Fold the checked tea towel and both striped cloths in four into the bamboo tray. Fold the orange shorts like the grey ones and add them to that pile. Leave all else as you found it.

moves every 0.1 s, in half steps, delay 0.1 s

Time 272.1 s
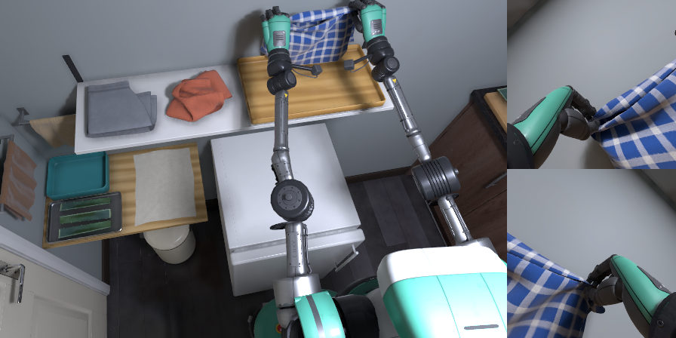C562 R581672479474534590491406533001t516540624i521556625m504555625r487551622l472552609e626699351 L523672468490534594503594466000t517466624i522451625m504450626r488453621l472451609e531694332

hold
hold
R502496499
hold
hold
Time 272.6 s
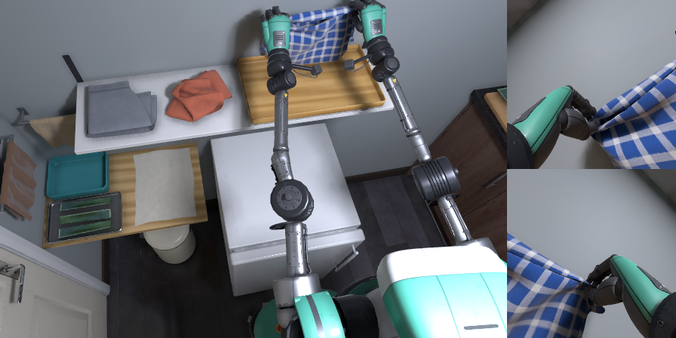C562 R581672479474534590491406533001t516540624i521556625m504555625r487551622l472552609e626699351 L523672468490534594503594466000t517466624i522451625m504450626r488453621l472451609e531694332

hold
hold
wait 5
R502502499499500498500 L500504500497500499500
R501508497497500499500e516512506 L500508500e491504500
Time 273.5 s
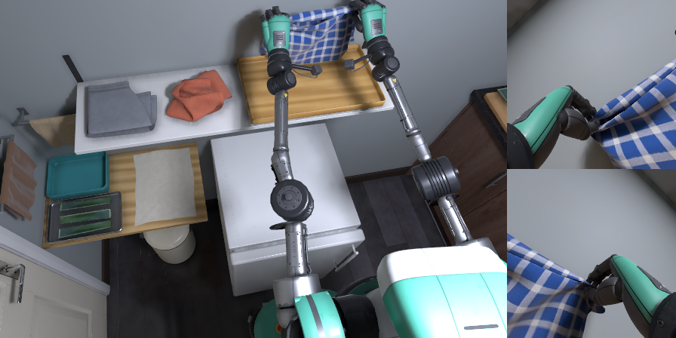C562 R581672479474534590491406533001t516540624i521556625m504555625r487551622l472552609e626698351 L523672468490534594503594466000t517466624i522451625m504450626r488453621l472451609e531694332

R503512496495500498500e527522509 L502510499497500499500e468516498
R502522495492500497500 L500518496493500499500
R498528492492500497500 L501524493490500498500
R499530489492500497500 L500530491488502499500
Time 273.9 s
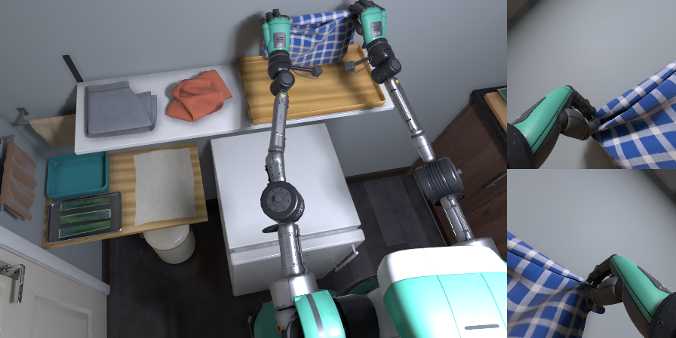C562 R582676478475538589490407537001t516540624i521556625m504555625r487551622l472552609e630702353 L524676467491538592504593462000t517466624i522451625m504450626r488453621l472451609e525697332

R500530487489498496500 L503528488488502499500
R504528485488498497500 L504528485487502500500
R505528482488498497500 L505526482487502500500
R504526480488498497500 L504524480488502499500
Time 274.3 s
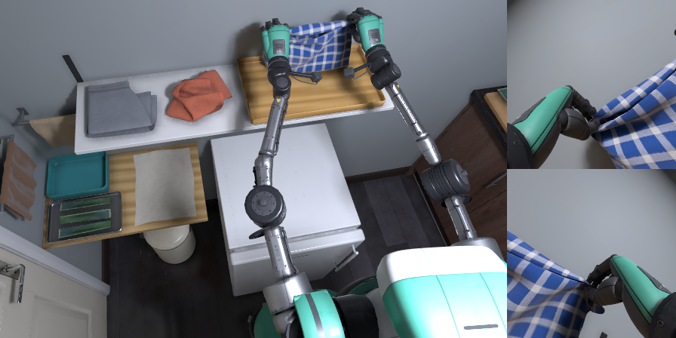C562 R582682475476545586487411543001t516540624i521556625m504555625r487551622l472552609e637707354 L524683465492546588504589454000t517466624i522451625m504450626r488453621l472451609e515699330

R503524479487498495500e538504501 L503524479488500499500
R503524479488500494500e536502500 L502524477488500499500
R505524478489500496500 L504522476488502499500
R504524476488498497500 L504524476486502498500
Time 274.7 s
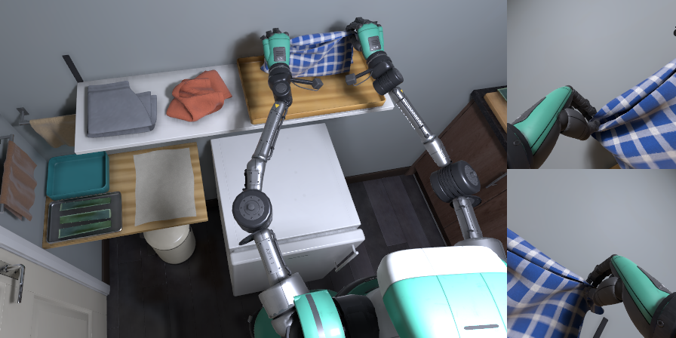C562 R583688471477553582485415551001t516540624i521556625m504555625r487551622l472552609e645709354 L525688460492553584505585447000t517466624i522451625m504450626r488453621l472451609e507699327

R505526478488498497500 L505524478486502498500
R505522478488498497500 L505522478487502500500
R503522479487498495500 L505524478487500500500
R505522478487498495500 L505524478487500500500
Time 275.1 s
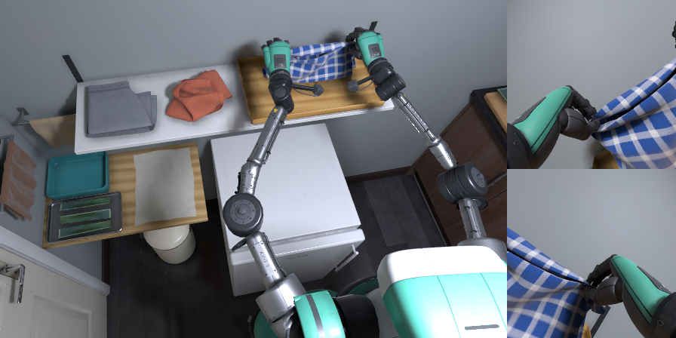C562 R584694466477560576482420558001t516540624i521556625m504555625r487551622l472552609e651710354 L526694455494561579505579439000t517466624i522451625m504450626r488453621l472451609e502698324

R504522476487500495500 L505522478487502500500
R505522478488500497500 L502520477488502499500
R502522477488498497500 L504520476488502497500
R504522476487498495500 L504522476486500498500
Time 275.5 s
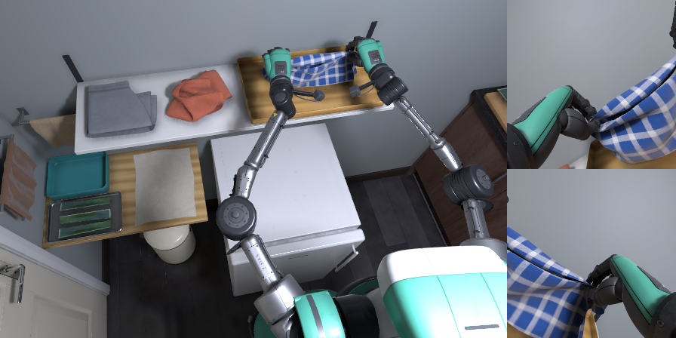C562 R584699461478568570480426565001t516540624i521556625m504555625r487551622l472552609e655711353 L527699450495568573505574432000t517466624i522451625m504450626r488453621l472451609e498698322

R504522476487500495500 L507522477487500500500
R507520477487500495500 L505522478487500500500
R507520477487498495500 L504522476487502500500
R504520476488498497500 L504520476487502500500
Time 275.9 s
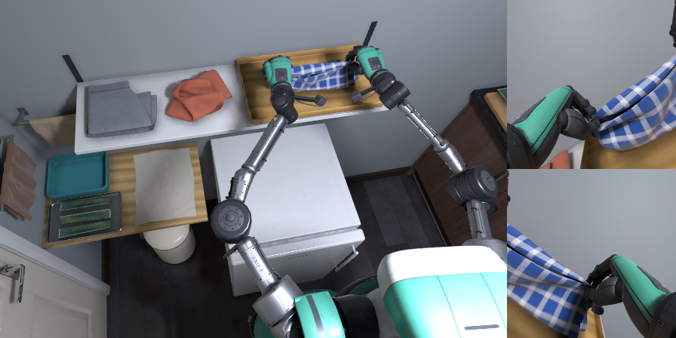C562 R585704456480575563477434571001t516540624i521555625m504555625r487551622l472552609e659712353 L528704445495575566505567426000t517466624i522451625m504450626r488453621l472451609e495697320

R504522476487500495500 L504520476486500498500
R504520476487500495500 L505520478484500499500
R504520476487498495500 L507520477484502499500
R507522477485498496500e514492498 L504520476484502499500
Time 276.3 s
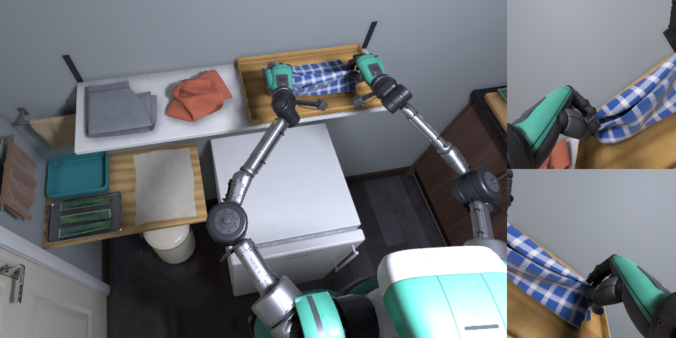C562 R586709451482581556475441577001t516540624i521555625m504555625r487551622l472552609e661712352 L529709440496581558505558419000t516466624i522451625m504450626r488453621l472451609e492697318

R506522475484498494500 L506520475484502499500
R504520476484498494500 L504520476484502499500
R502518477484498494500 L505518478484502499500
R505518478484500494500 L505518478484500499500
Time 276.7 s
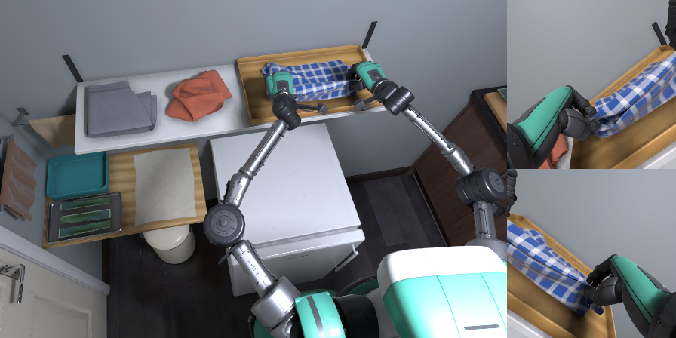C562 R587714445485587547472451583001t516540624i521555625m504555625r487551622l472552609e664712351 L530714435498587549505549413000t516466624i522451625m504450626r488453621l472451609e491696316

R505516478484500494500 L503516479484500499500
R505514478484500494500 L504514480485500501500
R504512480484500494500 L504512480484500499500
R502512481487500495500 L505512482484500499500
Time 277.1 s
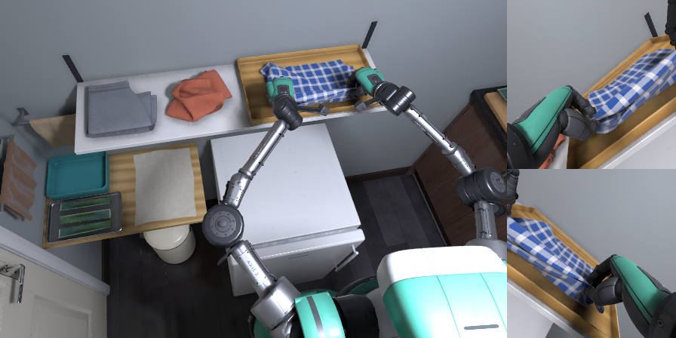C562 R588717441488592536470462587001t516540624i521555625m504555625r487551622l472552609e664711351 L531717430498592538505538408000t516466624i522451625m504450626r488453621l472451609e490696316

R502510486487500495500 L504510485487500500500
R501508488489500496500 L505508487487502500500
R503504492492500497500 L502504490
R501502493495500498500 L501502493494500501500
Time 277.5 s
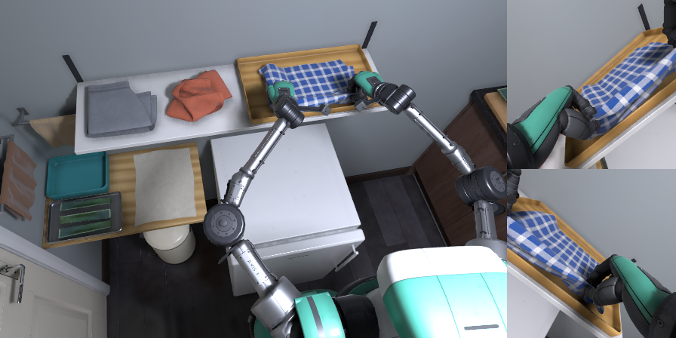C562 R589720437491596528469471591001t516540624i521555625m504555625r487551622l472552609e664710352 L532719427499596529504529404000t516466624i522451625m504450626r488453621l472451609e491695316

hold
hold
hold
R500502504t500508497i500496499m500498499l500501500 L500502504t499491497i499505498m500502498r500499500l500499500
R499506507t499501499i500502500m500503500r500506500l499506501 L497506508t499497499i499497501m499495500r499492501l499494501
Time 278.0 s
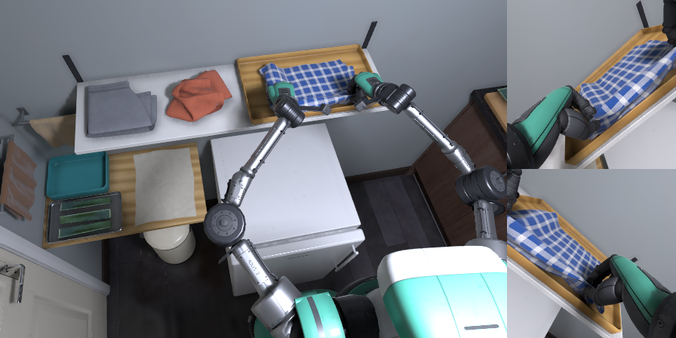C562 R589720437492596527469472591001t516540624i521555625m504555625r487551622l472552609e663710352 L532720426499596527505527404000t516466624i522451625m504450626r488453621l472451609e491695317

R498510510t499491500i500509500m500510500r500510500l500511500 L496508511t499505500i500486501m499487500r499483501l499484501
R496508511t499486500i500512500m500513500r501514500l500514500 L498508510t499509500i500482500m500484500r500480500l499481500
R496508511i500511500r501509499 L498508510t499510501i500483500m500486500l501487499
R498508510r500509500l501508500 L498508510i500491499l501494499
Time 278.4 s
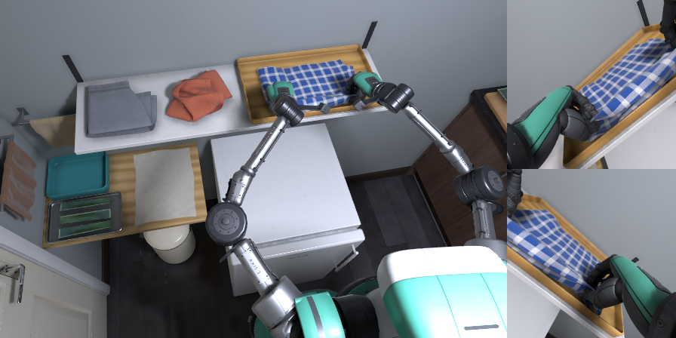C562 R588721439491596526469472591020t515530624i521565625m504565625r488562622l472565610e662710352 L531721428499596527504527404019t515471624i521437626m504437625r487435622l471434610e492696318

Ri500502500 L498504505t500502500m500497500l501497499
hold
hold
hold
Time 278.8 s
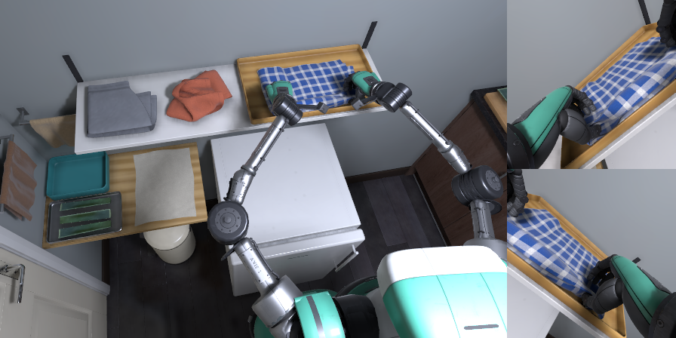C562 R588722440492596527469472591028t515525624i521568625m504568625r487569622l473570610e661711352 L531722429499596527504527404028t515475624i521431625m504432625r487431622l472430609e493696318

hold
R499492503497498499500 L499492503499500498500
R500482504 L497484504
R499472507 L497474504
R501464506498498501500 L497466504498502501500
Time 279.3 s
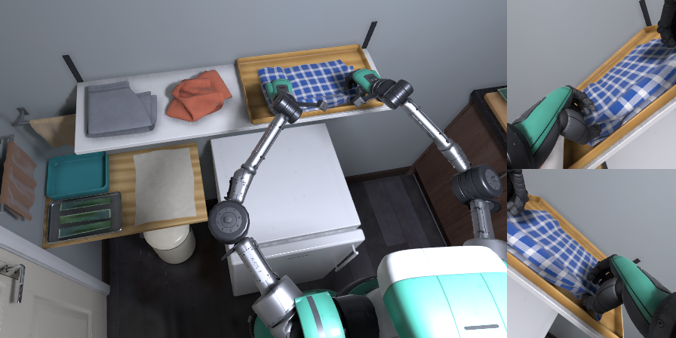C562 R588720441492596525468473591028t515525624i521568625m504568625r487569622l473570610e660710352 L530720430499596527505527404028t515475624i521431625m504432625r487431622l472430609e493696318

R503456505496496500500 L495458503496502500500
R506450504495496498500 L494452501496504500500e512476503
R508450503496494497500 L493450499497506499500e510476502
R511450499497492499500 L492452497498508501500e509478500
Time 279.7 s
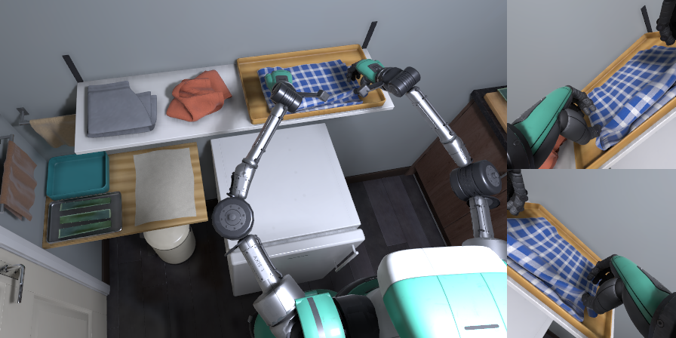C562 R589711442492597522466476591028t515525624i521568625m504568625r487569622l473570610e657705353 L529711430500597525502525403028t515475624i521431625m504432625r487431622l472430609e496692319

R513454494497488499500 L493454490496510502500
R517456489496488497500 L494454483496512500500
R522454485496488497500 L494454478496514500500
R525458479496486497500 L493458472496514500500
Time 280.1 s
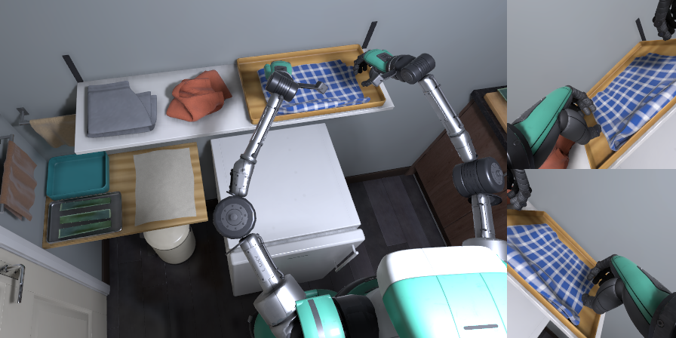C562 R592702441491598519458479588028t515525624i521568625m504568625r487569622l473570610e656699353 L528702428502598522495522403028t515475624i521431625m504432625r487431622l472430609e497688319

R530458474497486499500 L494458465496514500500
R531462472496488497500 L494458461496512500500
R531466472496490497500e523482493 L495466462496510502500
R525472474497490499500 L495472467496510502500
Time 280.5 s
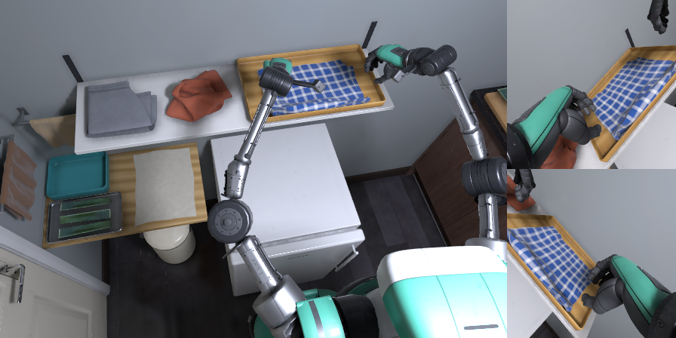C562 R598693435491598516450481584028t515525624i521568625m504568625r487569622l473570610e659696352 L527693421503598519485519403028t515475624i521431625m504432625r487431622l472430609e495685317

R521482479497492499500 L497478475498508501500
R515488484497494499500 L498486481497506499500
L497494490
R504496498
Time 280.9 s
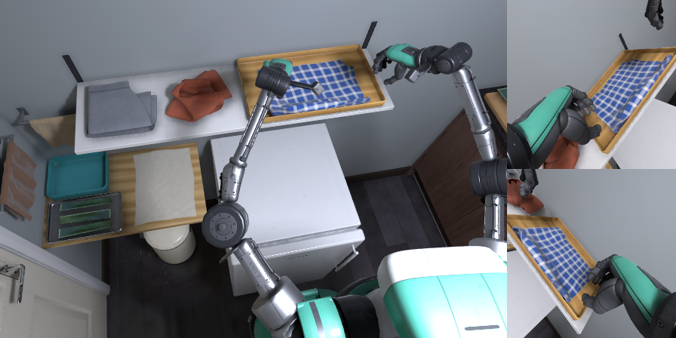C562 R602690431491599514445483582028t515525624i521568625m504568625r487569622l473570610e663694351 L526689416504598517480518404028t515475624i521431625m504432625r487431622l472430609e492684314

hold
hold
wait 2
R497500499
hold
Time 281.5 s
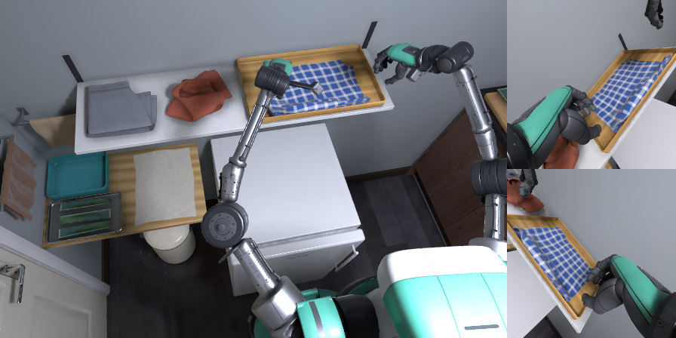C562 R602689431491599514445483582028t515525624i521568625m504568625r487569622l473570610e663694351 L526690416504598517480517403028t515475624i521431625m504432625r487431622l472430609e492684314

hold
hold
R497502504501502502500t500502500i500499500m500498500r500497500l500497500 L501500506503498501500t500497500i500501500m500503500r500503500l500503500
R492504511504502503500t500507500i500493500m500495500r500495500l500495500 L502504513504496500500t500495500i500507500m500505500r500505500l500505500
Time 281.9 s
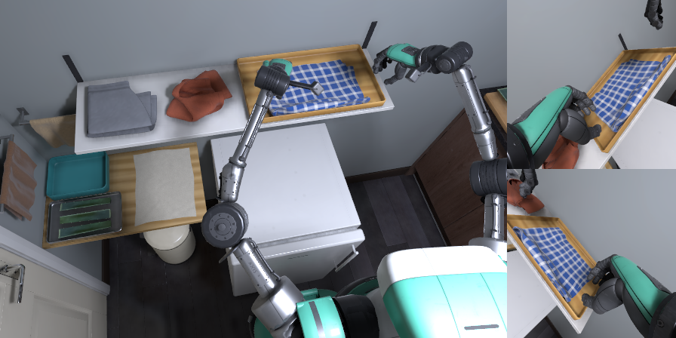C562 R602690431491599514445483582028t515525624i521568625m504568625r487569622l473570610e663694351 L526690416504598517481517403028t515475624i521431625m504432625r487431622l472430609e492684314

R488508517506504504500t500504500i500491500r500495500 L503508521506496499500i500509500r500505500
R484510523508506503500t500503500i500496500m500495500r500495500l500494500 L502510528508494498500t500496500i500504500m500505500r500505500l500505500
R479514530510508506500t500502500i500496500m500495500r500495500 L503514534511492499500t500497500i500504500m500505500r500505500l500504500
R476518534512508507500 L504518540513490500500t500497500
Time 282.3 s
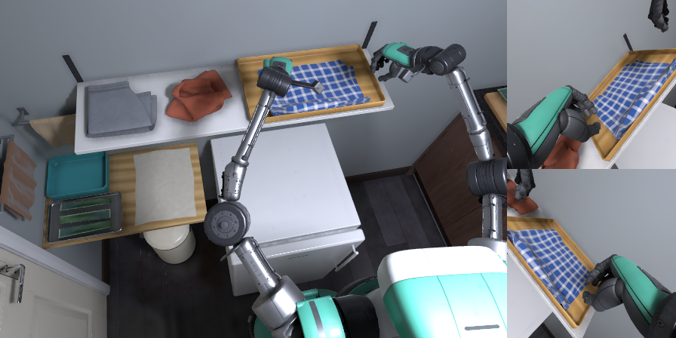C562 R599691435489598519449478583017t515530624i521561625m504563625r487563622l472564610e662696351 L527691421504597522484522404016t515469624i521438625m504438625r487437622l472436609e493685315

R476522534512508507500t500503500 L507522541515490499500t500501500i500499500m501500500
R477522531512510507500t500499500i501500500m501500500 L506522539515490499500t500493498i500503499m500502499e505510506
R480524532514510506500t500506498i500497499m500498499 L505524538515490499500t500499500i500501500m500501500e505508506
R479522530514510506500t500501500i500500501m500499500 L504524536514490498500t500496499i500502500m500501500
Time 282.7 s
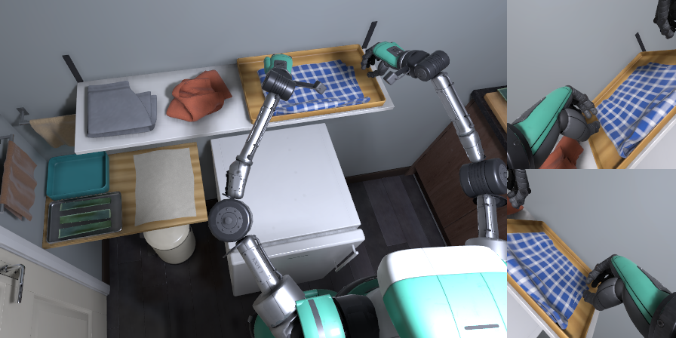C562 R594696443486595528456468584013t515532624i521559625m504560625r487560622l473562610e659699352 L528696430502595532491532406010t515465623i521441625m504441625r487440622l472438609e495687317

R479526530512510507500t500504500i500498500m500499500 L506526535514490498500t501489496i499506498m500503499
R481526529512510507500t501510497i500494498m500498499 L506526535515490499500t502480492i499510496m500506497
R483528528512508507500t500499501i500501500m500501501 L505528533515490499500t500503501i500499500m500499500
R484526528514508506500t499497501 L504530531513490500500t500502501i500500501m500499500
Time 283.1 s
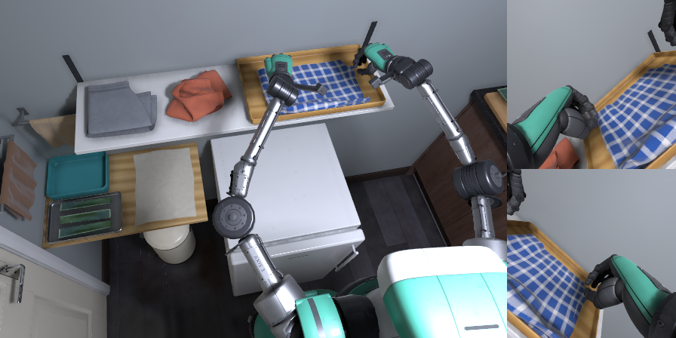C562 R590701450483591538463459583002t516540622i521555624m504558624r487560622l473562610e657703353 L528701438500591542498542409000t516455620i520445623m504445623r487440622l472438609e497690319

R486530527512508506500m500502501 L504528531511494499500t499508503i500498501m500497502
R486530527508506503500t500498501 L506530530509496500500t500499500i500502500m500501500
R486532527505504502500 L503532530509496500500t499506502i501497501m500498501
R485534525505502502500 L503534530507498501500
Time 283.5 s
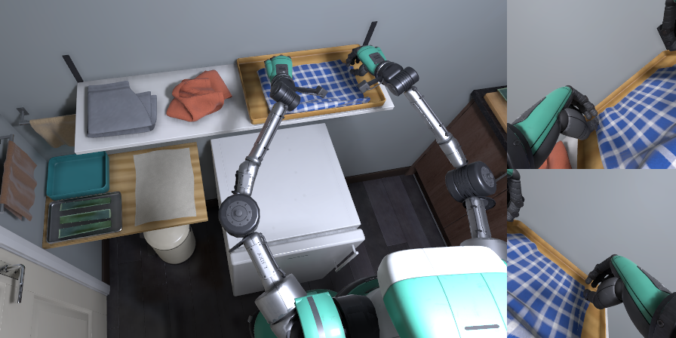C562 R587707456483588545469452582010t515534624i521559626m504560625r487560622l473562610e655707353 L530707445498588548502548413002t516461622i521444624m504443624r487440622l472438609e499694322

R487536524508502503500 L502536528506498499500i500497501
R489538523508502503500e489514501 L506538526506498499500
R491538522505502502500e488510499 L503540525506498499500
R490538520505502502500 L505538524507498501500
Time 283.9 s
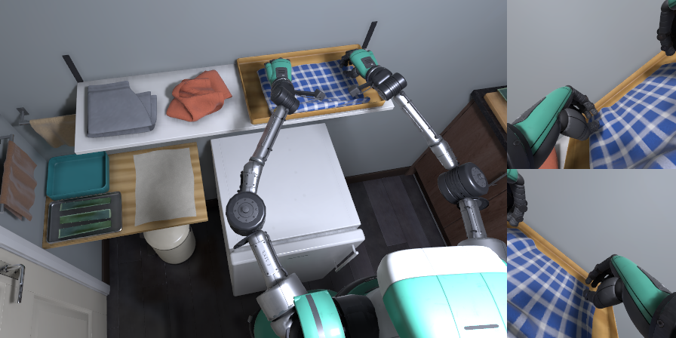C562 R584715461482585549471448580010t515534625i521559626m504560625r487560622l473562610e652710354 L530715451498585552504552415010t515466624i521441626m504441625r487440622l472438609e503698325

R493536519505502502500 L503534521
R495532513 L503530516504498500500
R495522509503500501500 L501522511504498500500
R496516506503500501500 L501516506
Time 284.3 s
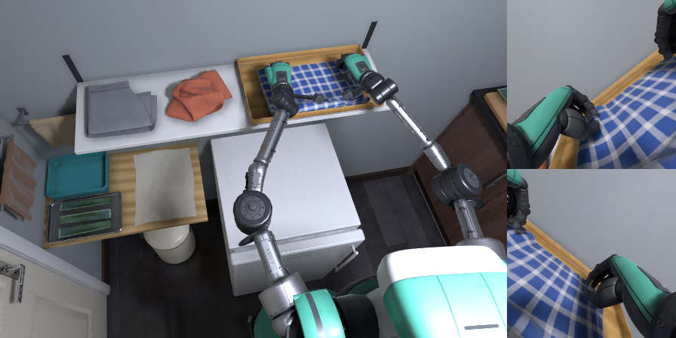C562 R583722465481584552472445579010t515534625i521559626m504560625r487560622l473562610e649713354 L531722455497583555505555417010t515466624i521441626m504441625r487440622l472438609e507702327

R499508503503502501500 L499508503
L500502500
hold
hold
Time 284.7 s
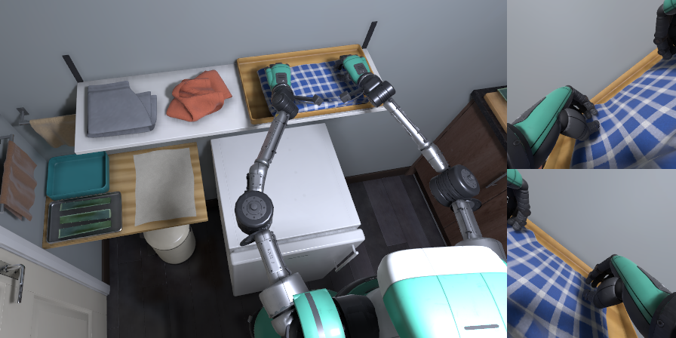C562 R582724465481583553473444578010t515534625i521559626m504560625r487560622l473562610e648714354 L531724456497583556505556417010t515466624i521441626m504441625r487440622l472438609e508704328

hold
hold
L500498500
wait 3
R500500500 L500500500
R500504500 L500504500
R500508500 L500508500
R501510502 L500510500
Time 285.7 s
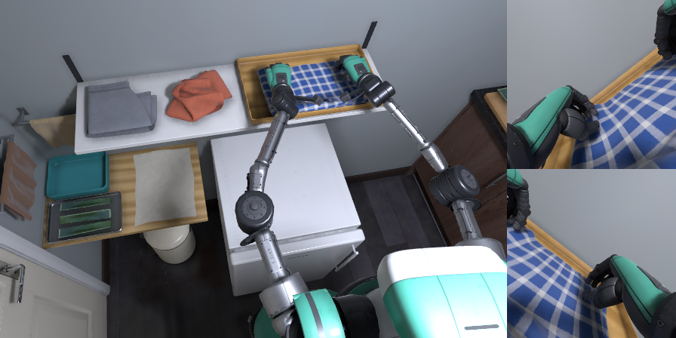C562 R582725465481583553473444578010t515534625i521559626m504560625r487560622l473562610e648714354 L531724456497583556505556417010t515466624i521441626m504441625r487440622l472438609e508704328

R501508502 L501510502
R498508501 L501510502
R498508501 L501508502
hold
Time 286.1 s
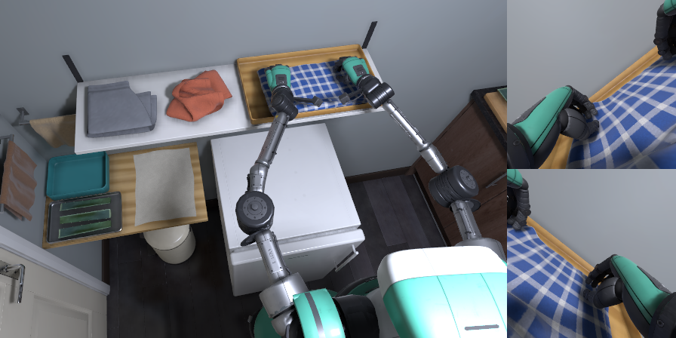C562 R582726466481583553473444578010t515535624i521559626m504560625r487560622l473562610e647715354 L531726456497583556505556417009t514465624i521441626m504441625r487440622l472438609e509705328

Lt501501501
L499504503t501502501
Rt500498500 L499504503
R499504503 Lt501503501
hold
Rt501497501 Lt501504501
hold
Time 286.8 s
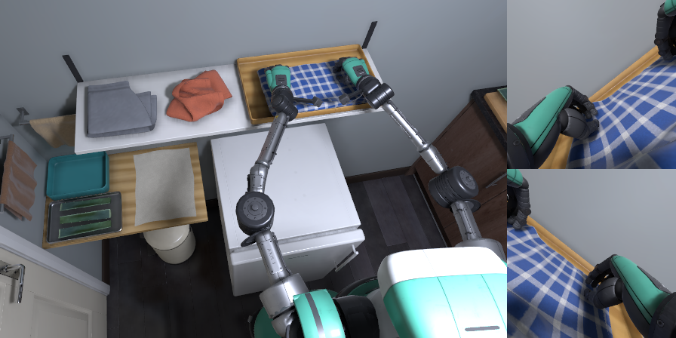C562 R582727466481583553473444578009t515535624i521559626m504560625r487560622l473562610e647715354 L531726456497583556505556417009t515464624i521441626m504441625r487440622l472438609e509705328

hold
Rt501496501 Lt500504501
Lt500505501
hold
Rt501496501 Lt500505502
hold
R498504505 L500506504t500505502
R496504511t501495501 L498506510t500506501
R496502515 L498506514
R497502517t501496501 L495504518
